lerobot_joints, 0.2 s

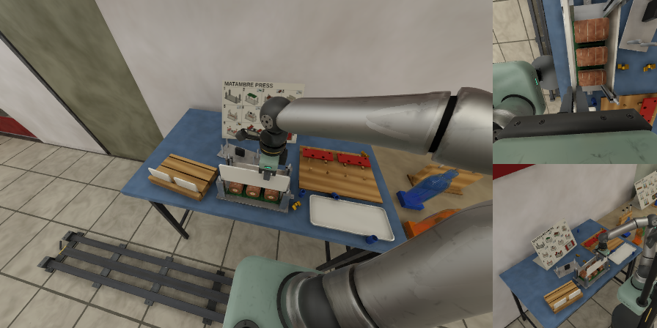R joints 63 26 110 123 -26 69 -30, 334 169 1019, 0 0 -100, 100 -1 0, 5. Torso joints 441. Base. Head 12 50. Camera 8 167 1449, 63 14 -76, 22 -98 0
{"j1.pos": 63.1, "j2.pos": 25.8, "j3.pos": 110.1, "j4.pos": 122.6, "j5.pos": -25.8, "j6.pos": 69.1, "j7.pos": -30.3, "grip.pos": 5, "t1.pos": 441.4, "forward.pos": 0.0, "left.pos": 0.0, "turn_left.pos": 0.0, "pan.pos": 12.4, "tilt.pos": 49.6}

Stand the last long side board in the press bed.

{"j1.pos": 62.5, "j2.pos": 25.7, "j3.pos": 109.2, "j4.pos": 123.2, "j5.pos": -26.0, "j6.pos": 68.0, "j7.pos": -30.3, "grip.pos": 0, "t1.pos": 441.4, "forward.pos": 0.0, "left.pos": 0.2, "turn_left.pos": 0.0, "pan.pos": 12.4, "tilt.pos": 49.6}
